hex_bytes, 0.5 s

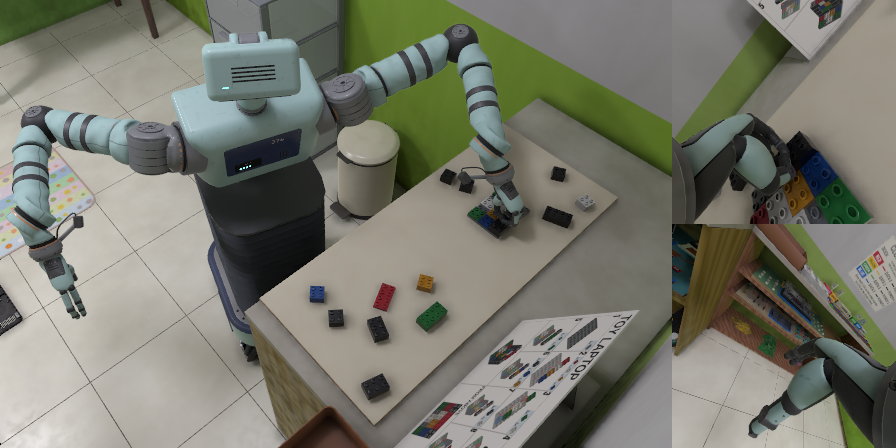R -579 1070 605, 1 100 0, 41 0 -91, 81, tips 13 -10 103, 18 89 104, 3 90 105. L 401 1038 788, 1 100 -1, -66 1 75, 0, tips 13 -34 88, 16 -42 90, 5 -37 55. Base. Camera 1892, 0 80 60, 100 0 0

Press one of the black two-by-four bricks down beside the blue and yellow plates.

8158167FA8008008000008008008008008008008008008007F77E56B17F6802800FFF7DC9448907C069F8A58017FA82D800800800
